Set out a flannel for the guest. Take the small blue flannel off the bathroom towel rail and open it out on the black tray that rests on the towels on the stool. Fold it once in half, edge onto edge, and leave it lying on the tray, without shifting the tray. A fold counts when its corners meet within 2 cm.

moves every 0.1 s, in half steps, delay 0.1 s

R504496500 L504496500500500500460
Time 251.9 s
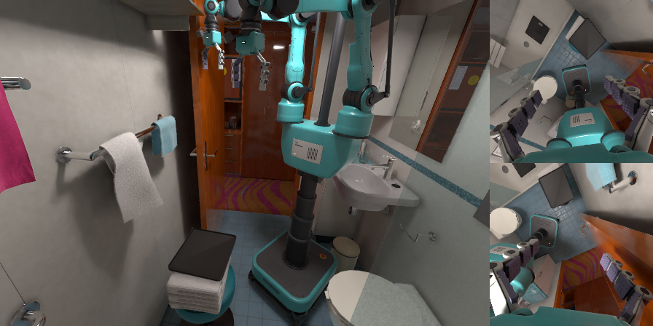C524 R458495531500600500432500573116e564431550 L502511434500600500432500573116e601436474

R506496501 L504496502500502502460
R508494503 L503498506497504506460
R513490506 L504498515495510509460
R519486508 L503496523492518515460
R527482513 L502494534489526521480
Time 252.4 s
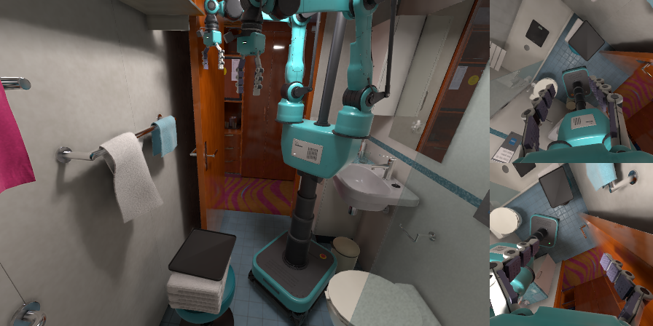C524 R459495532500600500431500573116e565430550 L502512435497600498434499575067e602435475

R532478520 L497494544487534527500
R537472525 L492496551482540532500
R541466527 L485496557479546538500
R547460532 L477494560477548540500
R550452534 L471492561475550539500
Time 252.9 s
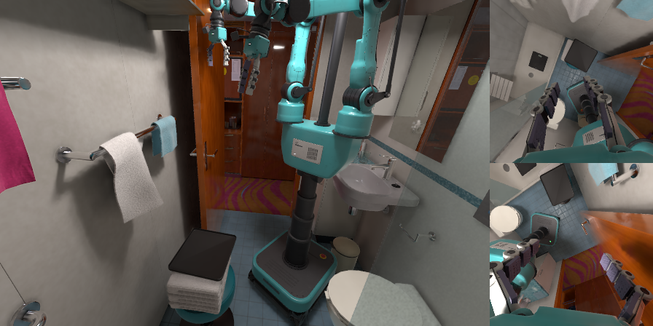C524 R465490536500600500431500573116e571430551 L499511445475596491457497590051e615432481

R552448538 L465492560473548539500
R552444540 L461492560473548541500
R550440540 L455492559471548541500
R548436540 L451490559469546543500
R546434540 L445490558469544543500
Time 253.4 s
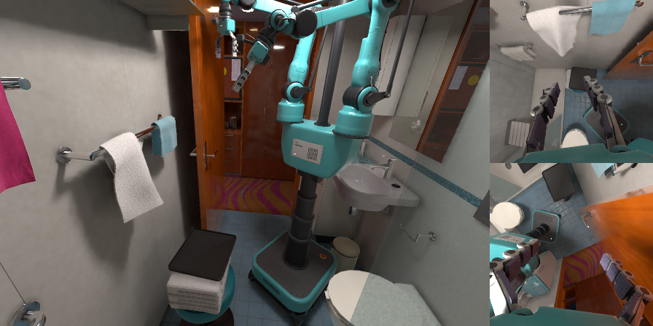C524 R475479544500600500431500573116e580431552 L491510457445583487490509599051e626430485

R542434539 L441490557467542542500
R540432539 L437490557465542542500
R538432539 L433488557463540544500
R536430538 L431488554462536546500
R534430538 L427488554462534546500
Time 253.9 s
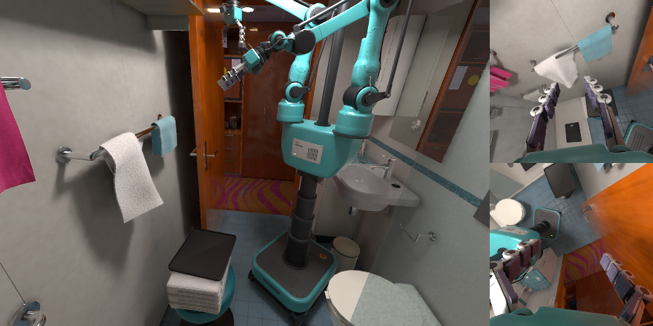C524 R483466552500600500431500573116e584432551 L477509469420559489513534593051e625431486

R530430536 L427488552460530548500
R526434533 L426488550458528547500
R521442529 L424488547458524549500
R517450524 L424488545458520549500
R516458520 L427488542458516551500
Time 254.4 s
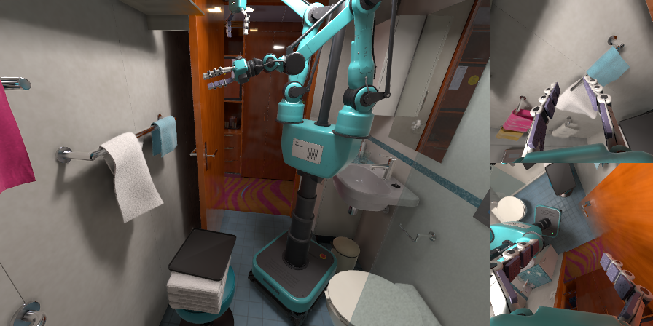C524 R487452559500600500431500573116e582432549 L461507479403526495513564575051e609433485

R514464516 L429488542456514551500
R511472511 L433488540456510551500
R509480507 L435488539456506551500
R507486505 L439488535457502553500
L444490530457496553500
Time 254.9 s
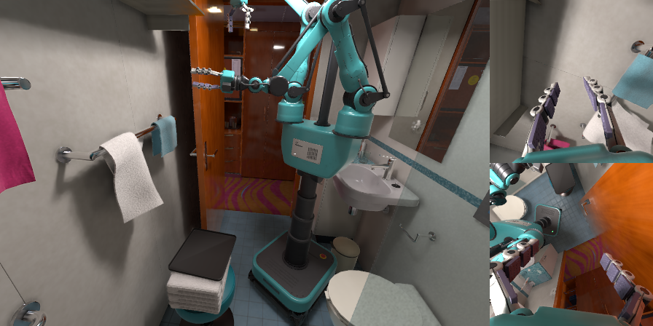C524 R489447562500600500431500573116e580431549 L445505488401489501491586551051e583443486

L449490524459494554500
L455490521459490554500
L464492518461488554500
L472492515466486552500
L481494510470486547500
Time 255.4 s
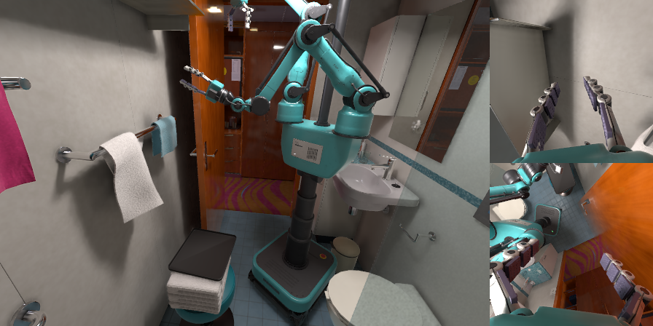C524 R489446562500600500432500573116e579431549 L434504492412453504455586523051e562462488

L489494507475486537500
L496494504483488528500
L500494502488492521500
hold
hold
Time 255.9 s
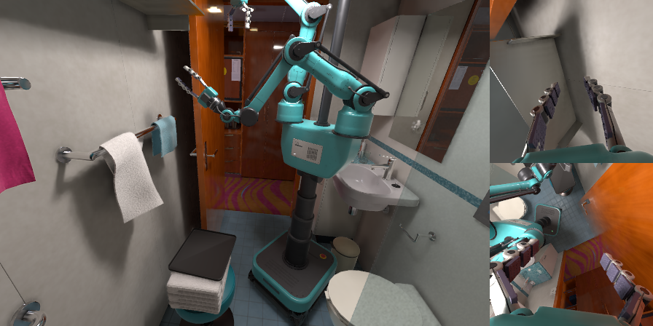C524 R489446562500600500432500573116e579431549 L432503494425434506435575506051e552476488

L504496498500498502500
hold
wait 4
R506496499
R508494499 L506492501
hold
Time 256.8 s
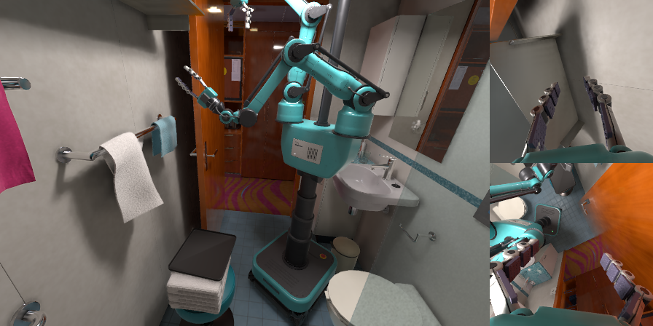C524 R489446562500600500432500573116e579431549 L432503493426433505434575505051e551478488

hold
hold
R506496501
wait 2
R506498501 L506498499
R506504499e498506500 L506502499e498510498
R504512498e498514502 L504510498e498518498
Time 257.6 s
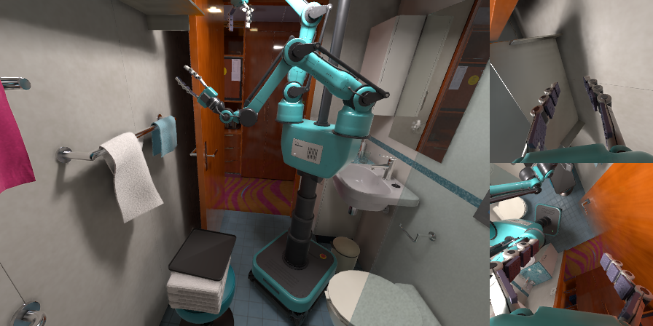C524 R490446562500600500432500573116e580431549 L432503494426433505434575505051e551477488

R504520498e496524502 L504518500e498528500
R504526500e496530502 L504528500e498536500
R504534500e496538502 L504536500e498544500
R504542500e498546500 L504542500e498550500
R504552500e498552500 L504550500e496558500
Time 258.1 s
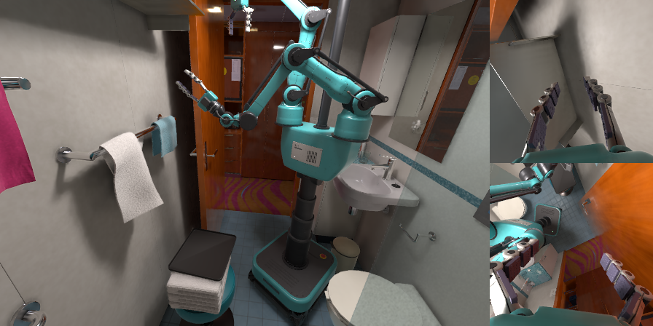C524 R490450562500600500431500573116e580436549 L432507493426433505434575505051e551482488

R506558501e502556500 L504558500e496564500
R506566501e506556499 L504564500e492570499
R506562499e504556500 L504562498e494568499
R504560498e502556500 L504558498e496566500
R504554498e496556502 L504554498e498562498
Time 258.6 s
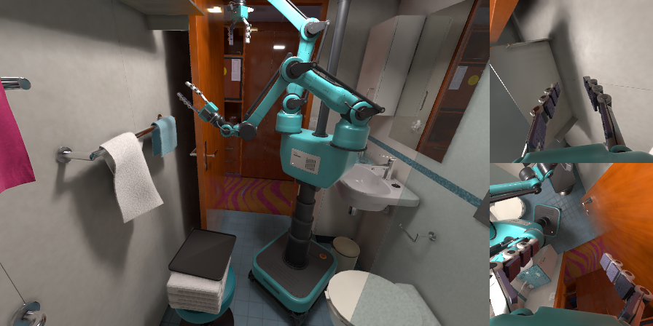C524 R490464562500600500432500573116e581448549 L432520494426433505434575505051e551495488

R504556500e498556500 L504554500e498562500
R504554500e498556500 L504554500e498562500
R504554500e498556500 L504554500e498562500
R504554500e498556500 L504554500e498562500
R504552500e496556502 L504552500e498560500
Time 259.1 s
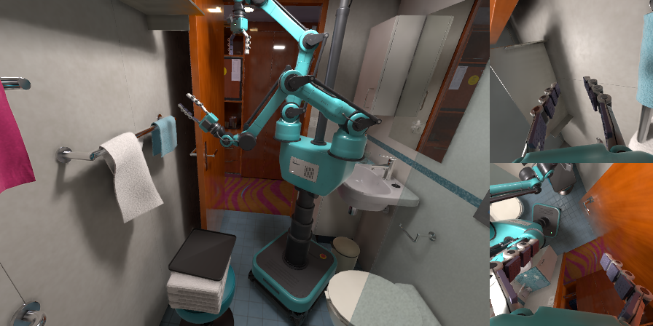C524 R490476562500600500432500573116e581460549 L432533493426433505434575505051e551507488

R504552500e498556500 L504552500e498560500
R504554500e498556500 L504554500e498562500
R506552499e498556500 L504552500e498560498
R506554499e500556500 L504554500e498562498
R504552498e498556500 L504552498e498560498
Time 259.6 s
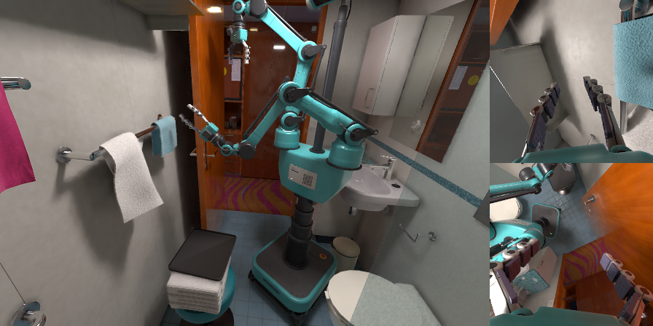C524 R490487562500600500432500573116e581472549 L432543493426433505434575505051e551519488

R504554500e498556500 L504554498e498562498
R504554500e496556500 L504552498e498560498
R504554500e498556500 L502554500e498562500
R504552500e498556500 L502552500e498560500
R504554500e498556500 L504552500e498560500
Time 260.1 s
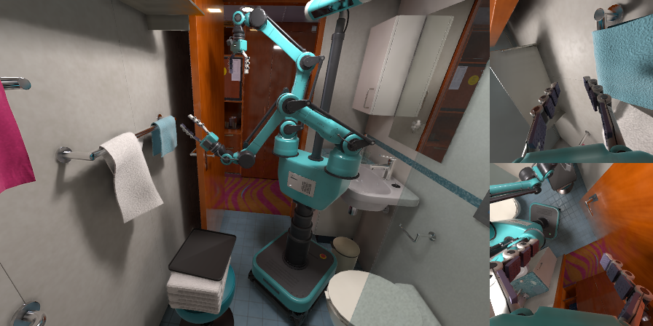C524 R490500562500600500432500573116e581484549 L432557493426433506434575505051e551531488

R504556500e500556500 L504554500e498562500
R504556500e500556500 L504556500e498562500
R504552498e498556500 L504552500e498560500
R504552498e498556500 L504552500e498560500
R504552498e496556502 L504550500e498560498
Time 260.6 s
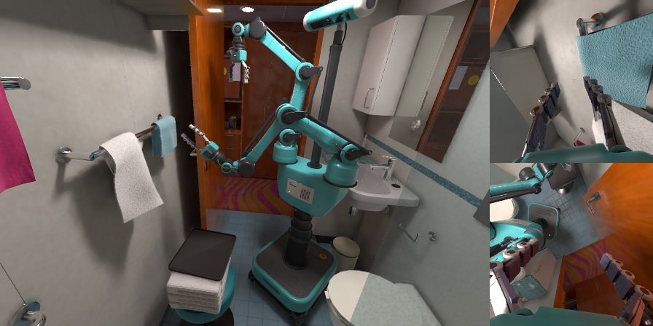C524 R490512562500600500432500573116e581495549 L432569493426433505434575505051e550543488

R504556500e498558500 L502554500e498562498
R504554500e498556500 L502554500e498562498
R504554500e500556500 L502554500e496562500
R504554500e498556500 L504554498e498560498
R504552500e498556500 L504552498e498560498
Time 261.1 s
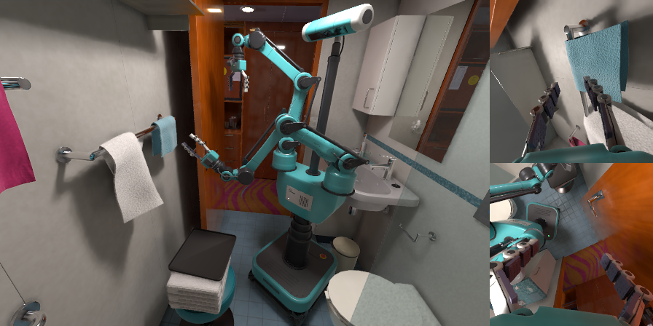C524 R490524562500600500432500573116e581507549 L432580494426433506434575505051e551554488

R504554500e498556500 L504552498e498560498
R504554500e498556500 L504554500e498562500
R504556500e500556500 L502556500e498562500
R504552498e498554500 L502552500e498560500
R504548498e496554502 L504546500e500556500
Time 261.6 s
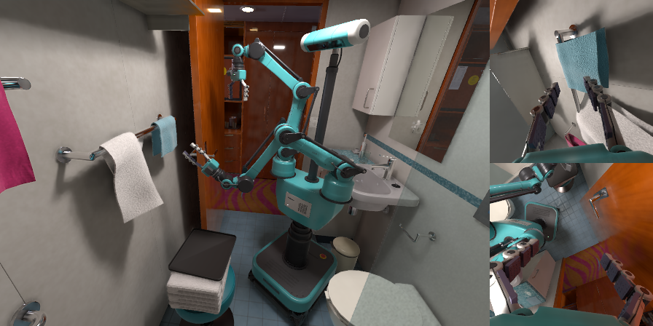C524 R490535562500600500432500573116e581519549 L432592493426433505434575505051e551566488

R504540498e490556501 L504540500e502550498
R504534500e490548501 L504534500e502544498
R504526500e494534501 L502526500e500536498
R504518500e498522500 L502516500e498524500
hold
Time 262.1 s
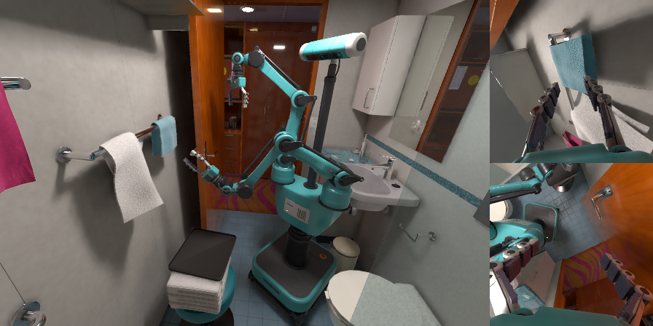C524 R490544562500600500432500573116e579530549 L432601493426433506434575505051e551576488

hold
hold
L496496500
L488494501
L472488501500502502500
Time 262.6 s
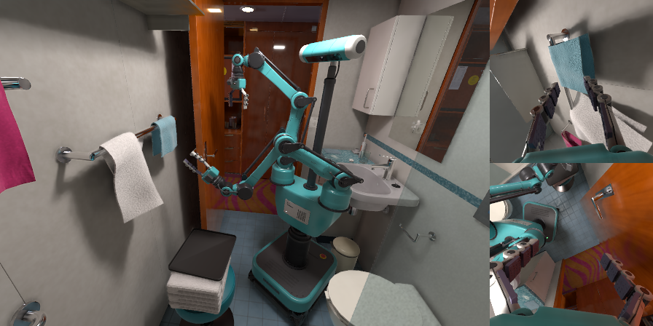C524 R490546562500600500432500573116e579531549 L432602493426433505434575505051e551577488

L458480501
L443472501
L439464503500502500500
L443460503
L449460504498502500500
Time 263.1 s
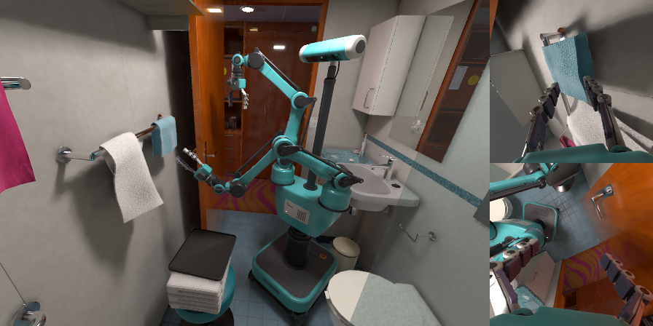C524 R490546562500600500432500573116e579531549 L422599494426433506433574506051e550580488

L459464503498502500500
L468468502
L477472503500502500500
L484478502
L492484501
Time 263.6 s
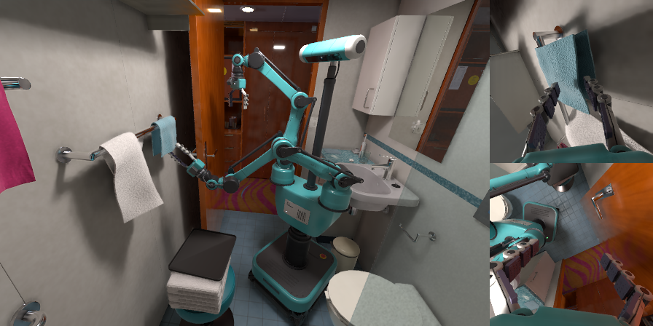C524 R490546562500600500432500573116e580531549 L413592495426433508433574506051e549582488

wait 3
L504496500500500500460
L504498500500500500460
L504498500500500500460
hold
L502496500
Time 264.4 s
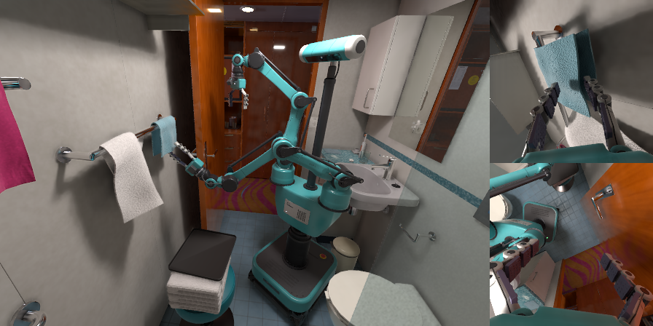C524 R490546562500600500432500573116e580531549 L412590495426433508433574507051e549582488

hold
L502496500500500500465
hold
L504496500
hold
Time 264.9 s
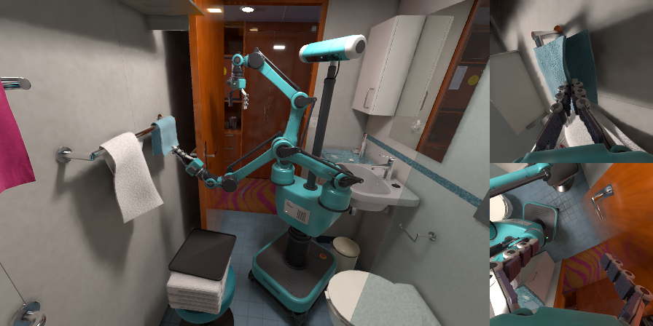C524 R490546562500600500432500573116e580531549 L412591495426433508433574507003e549582488

hold
L508494499502500498500
L512494499503502494500
L522492499506504487500
L530490498509508477500
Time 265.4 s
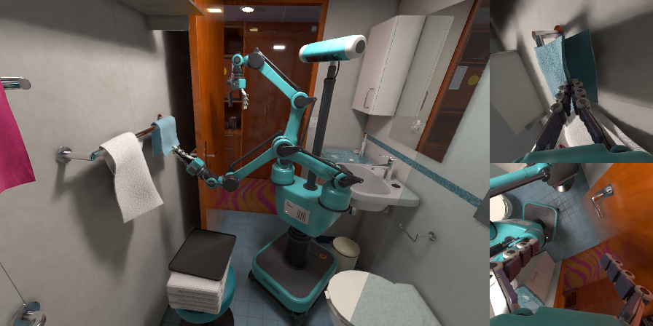C524 R490546562500600500432500573116e580531549 L412590495425434508434575507003e549581488

L543488497514510467500
L555488498519510458500
L564488502522510452500
L570488506524510446500
L573492509527510443500
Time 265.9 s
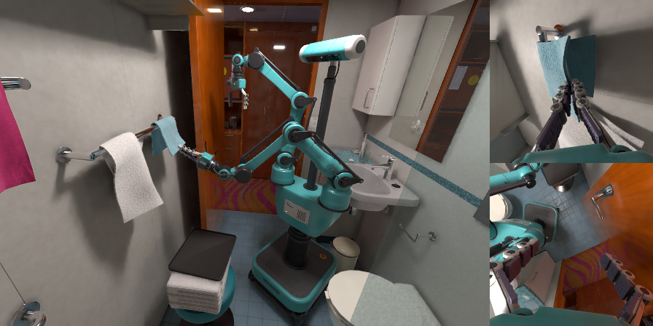C524 R490546562500600500432500573116e579531549 L422589494411455507458588521003e561563488

L573494509529508443500
L573498511529504443500
L573500513529502443500
L573504517529500441500
L570506518529498441500
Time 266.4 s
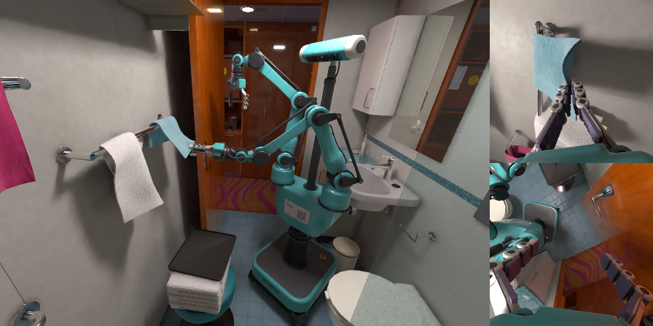C524 R490546562500600500432500573116e579531549 L435589496401489506492592539003e586542488

L568510520527494443500
L566514522527490443500
L564518522527488443500
L564522524525486443500
L562528523523484442500
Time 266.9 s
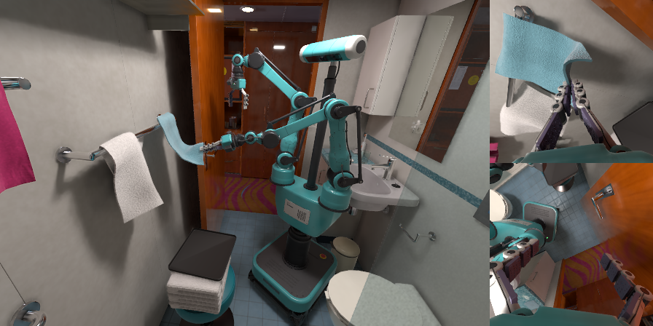C524 R490546562500600500432500573116e579531549 L448592500405530504526578557003e606534488

L558532523521480442500
L554536522521478442500
L552540522519474444500
L548546522514472445500
L542552519511468445500
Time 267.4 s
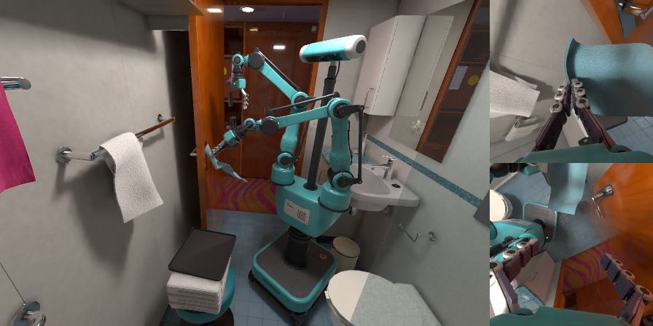C524 R490546562500600500432500573116e579531549 L460600505427568498545551574003e610533489

L536560518509466445500
L532566518506464446500
L526572515502460448500
L521576512500460450500
L515578510495460453500
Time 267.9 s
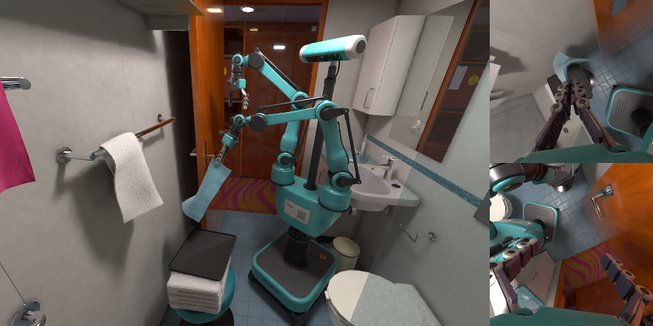C524 R490546562500600500432500573116e579531549 L467612509456589488541532586003e597537493

L509576507495460459500
L505568507494466465500
L504556504493472473500
L502540502494480481500
L502526500497486488500
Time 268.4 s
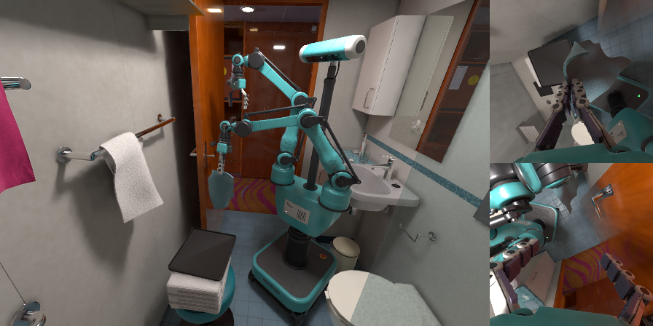C524 R490546562500600500432500573116e579531549 L468629511489597476524526593003e579548499

L502514498499492494500
hold
hold
L502496500500498500500
hold
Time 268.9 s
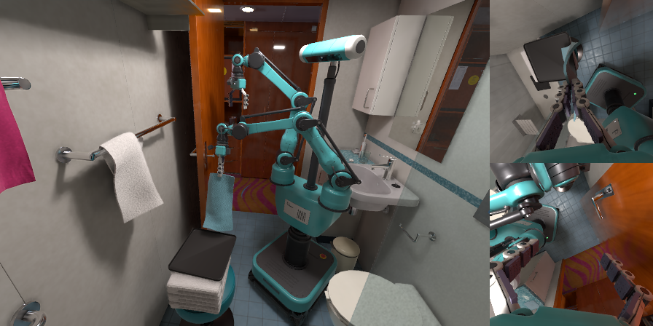C524 R490546562500600500432500573116e579531549 L468632510494597475521526594003e574551500

hold
hold
hold
hold
hold
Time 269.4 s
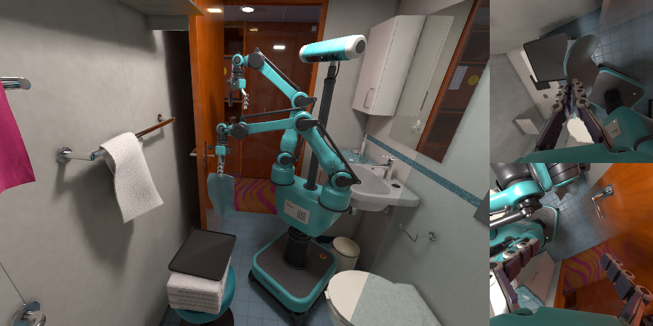C524 R490546562500600500432500573116e579531549 L468632510494597475521526594003e574552500

hold
hold
hold
hold
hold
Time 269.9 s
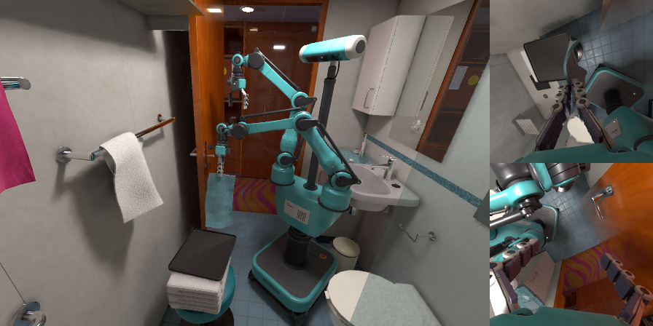C524 R490546562500600500432500573116e579531549 L468632510494597475521526594003e574552500

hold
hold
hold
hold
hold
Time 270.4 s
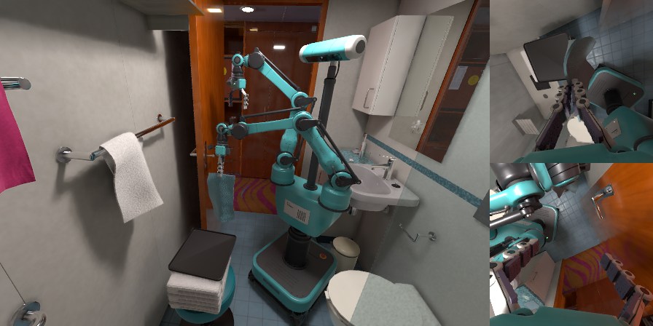C524 R490546562500600500432500573116e579531549 L468632510494597475521526594003e574552500

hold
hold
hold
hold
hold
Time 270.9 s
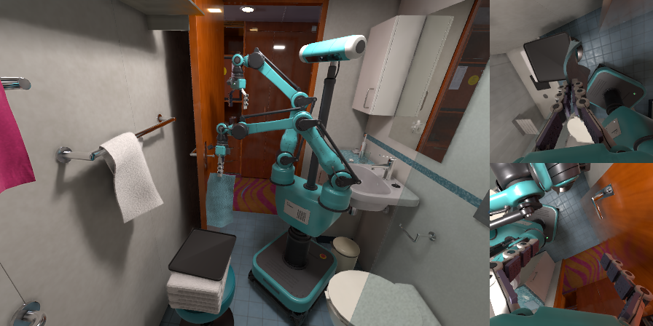C524 R490546562500600500432500573116e579531549 L468632510494597475521526594003e574552500

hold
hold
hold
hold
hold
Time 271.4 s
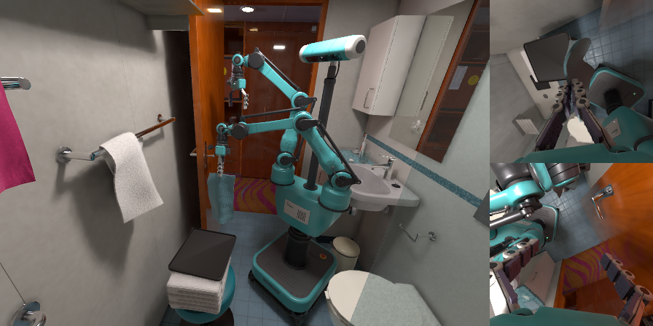C524 R490546562500600500432500573116e579531549 L468632510494597475521526594003e574552500

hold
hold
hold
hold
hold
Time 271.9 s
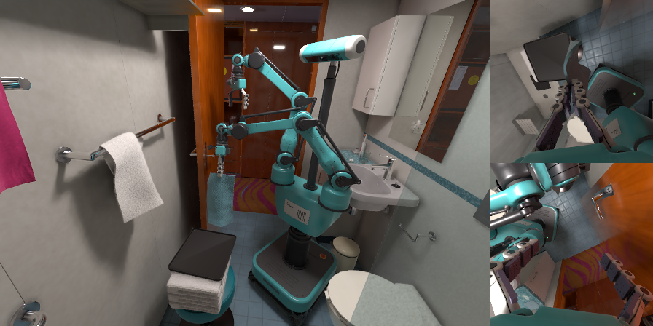C524 R490546562500600500432500573116e579531549 L468632510494597475521526594003e574552500

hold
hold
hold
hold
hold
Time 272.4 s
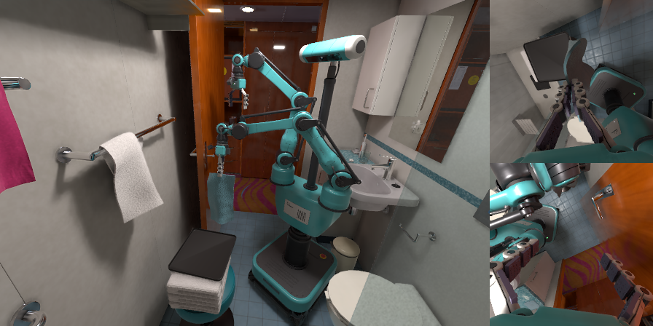C524 R490546562500600500432500573116e579531549 L468632510494597475521526594003e574552500

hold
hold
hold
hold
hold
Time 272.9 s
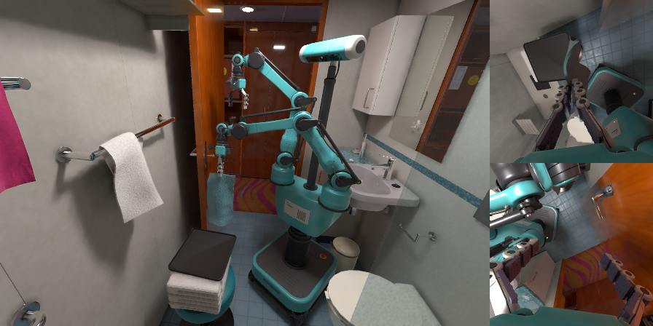C524 R490546562500600500432500573116e579531549 L468632510494597475521526594003e574552500

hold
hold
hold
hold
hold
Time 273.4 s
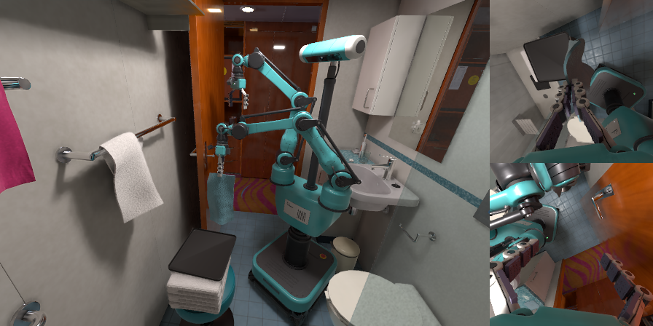C524 R490546562500600500432500573116e579531549 L468632510494597475521526594003e574552500

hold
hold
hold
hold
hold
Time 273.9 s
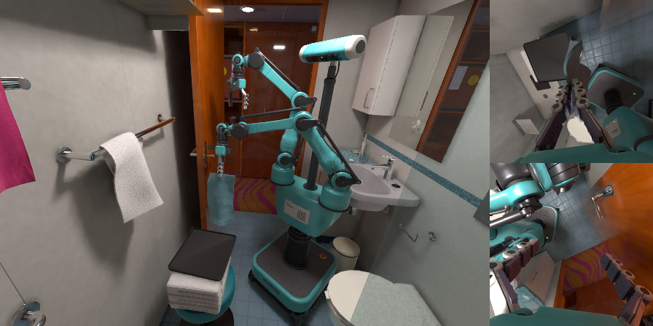C524 R490546562500600500432500573116e579531549 L468632510494597475521526594003e574552500

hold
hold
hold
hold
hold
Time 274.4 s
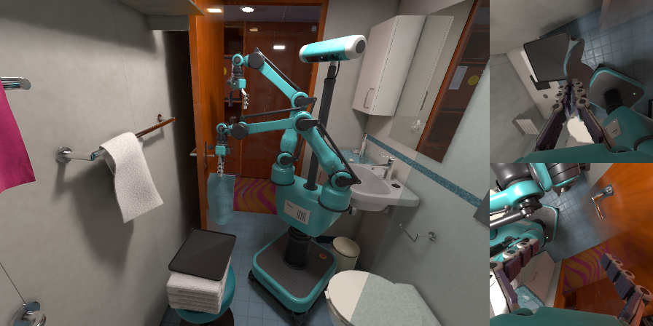C524 R490546562500600500432500573116e579531549 L468632510494597475521526594003e574552500

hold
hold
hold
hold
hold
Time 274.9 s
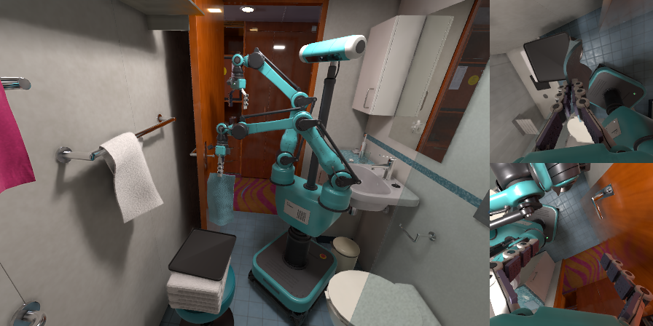C524 R490546562500600500432500573116e579531549 L468632510494597475521526594003e574552500

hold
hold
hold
L502504498
L503516494
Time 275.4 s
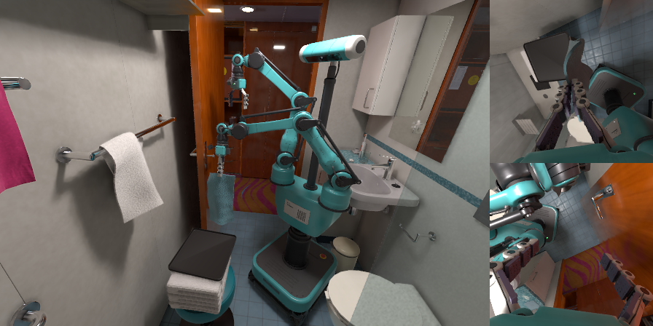C524 R490546562500600500432500573116e579531549 L468632510494597475521526594003e574552500

L500534486
L497552475502500502500
L493568457
L491580439504500502500
L487582420
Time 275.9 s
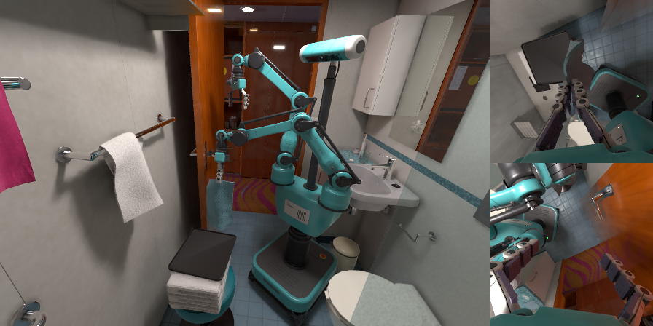C524 R490546562500600500432500573116e579531549 L467642506494597475521525594003e572553499

L485580408504500502500
L481576401
L482572397502500502500
L480568395502500502500
L481564391
